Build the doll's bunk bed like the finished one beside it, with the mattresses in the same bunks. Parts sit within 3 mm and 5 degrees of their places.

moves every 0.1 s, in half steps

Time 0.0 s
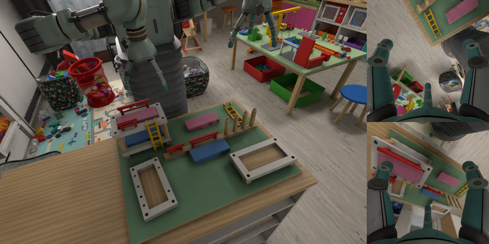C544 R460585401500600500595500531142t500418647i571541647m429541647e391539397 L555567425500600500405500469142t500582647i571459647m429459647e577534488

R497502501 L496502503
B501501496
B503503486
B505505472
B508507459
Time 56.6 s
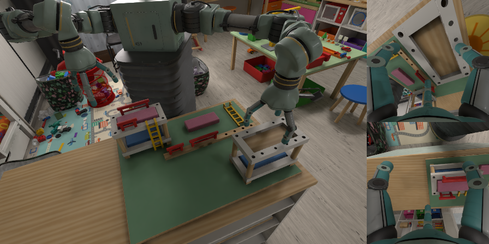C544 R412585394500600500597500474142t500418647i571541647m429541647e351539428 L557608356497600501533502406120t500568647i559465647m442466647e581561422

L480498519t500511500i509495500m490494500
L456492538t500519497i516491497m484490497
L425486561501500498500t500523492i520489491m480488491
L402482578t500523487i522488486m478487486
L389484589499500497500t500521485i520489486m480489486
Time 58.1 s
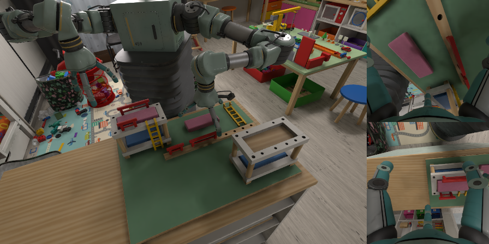C544 R412585394500600500597500474142t500418647i571541647m429541647e351539428 L511633393500600500533500406142t500608628i594445630m406445630e576577417

L496530503
hold
hold
hold
L501518503t500499501i499501501m501501501
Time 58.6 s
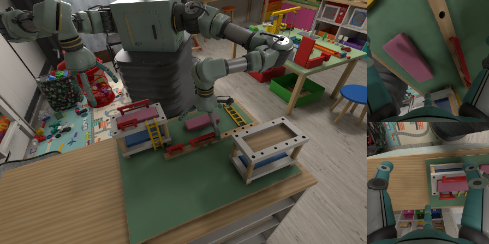C544 R412585394500600500597500474142t500418647i571541647m429541647e351539428 L510636393500600500533500406142t500608628i594445630m406445630e576579418

L501534503t500494505i493504506m508505507
L501546503t500497503i498501501m503502502
L500544500t500494504i493504506m508505506
L499530502t500485508i481511511m519511511
Lt500501499i501500499m498499498
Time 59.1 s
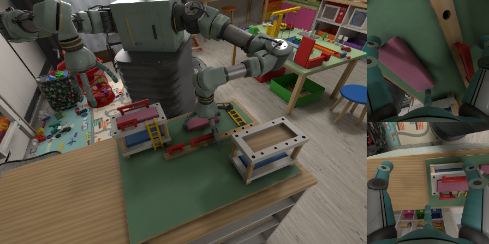C544 R412585394500600500597500474142t500418647i571541647m429541647e351539428 L511645393500600500533500406142t500595636i582453639m418453639e575582419

hold
Lt500508495i509494492m491494492
Li504497497m496497497
Lt500497503i497501501m504502502
L497502501t500489509i489506508m511506508
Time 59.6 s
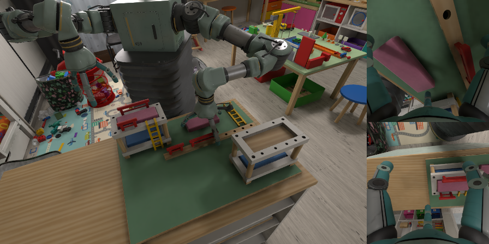C544 R412585394500600500597500474142t500418647i571541647m429541647e351539428 L511645393500600500533500406142t500602633i589449633m412449634e575582419

L497504501t500488509
Lt500490507i491506507m505503504
L499504502t500496502i500501500m499500499
Lt500502499i498501501m501501501
Lt500500499i494503503m505503503
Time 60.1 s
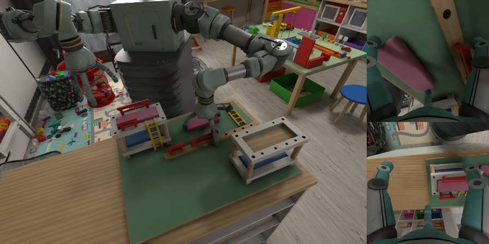C544 R412585394500600500597500474142t500418647i571541647m429541647e351539428 L511645393500600500533500406142t500592640i584452637m417452638e575582419

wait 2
Li495502503
L499498502
L499474502
L500442500
L505404496
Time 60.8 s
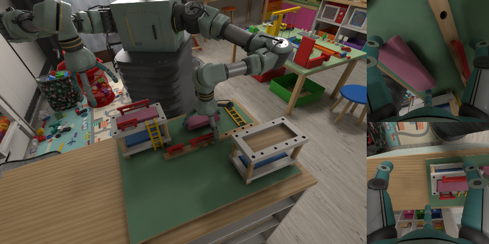C544 R412585394500600500597500474142t500418647i571541647m429541647e351539428 L511639392500600500533500406142t500590640i583454638m417454638e576581418

L510380490
L522370478
L534372464
L549386445503500499500
L561400431
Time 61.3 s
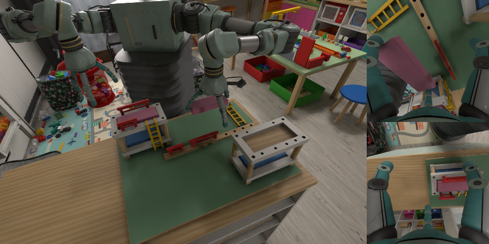C544 R412585394500600500597500474142t500418647i571541647m429541647e351539428 L518611384500600500533500406142t500590640i583454638m417454638e578568418

L573420417
L582436410502500501500
L587452404502500501500
L589462401
L589466398501500498500
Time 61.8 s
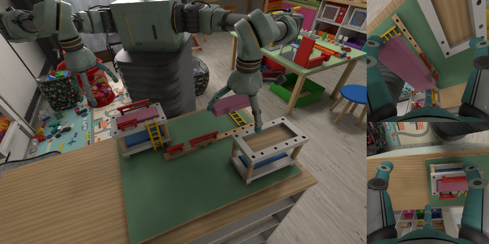C544 R412585394500600500597500474142t500418647i571541647m429541647e351539428 L537598363499600502533503406142t500590640i583454638m417454638e578559417

L589468398501500498500
L589470396
L589480401
L577518415499500497500
L559558435499500497500
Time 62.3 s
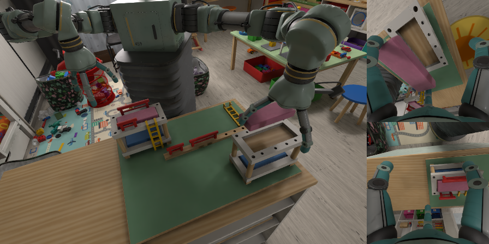C544 R412585394500600500597500474142t500418647i571541647m429541647e351539428 L556595341498600504533504406142t500590640i583454638m417454638e569553408

L535582462
L516578484
L501552498498500499500
L498524503
hold
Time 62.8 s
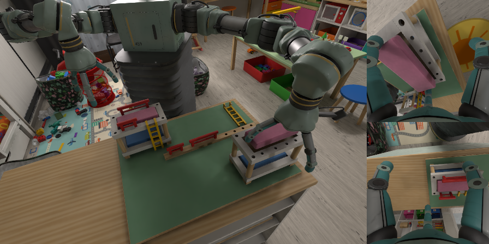C544 R412585394500600500597500474142t500418647i571541647m429541647e351539428 L560607337499600503533504406142t500590640i583454638m417454638e567559405

hold
hold
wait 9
L496502503
L495504504
L495512504
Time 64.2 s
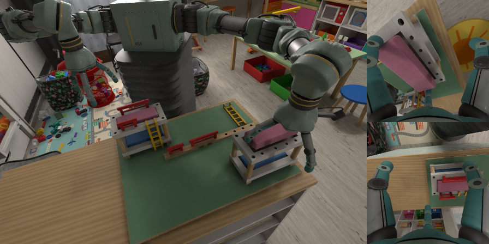C544 R412585394500600500597500474142t500418647i571541647m429541647e351539428 L559608337499600503533503406142t500590640i583454638m417454638e567559405

L497518505
L498522503
L498522503
L498516503
hold
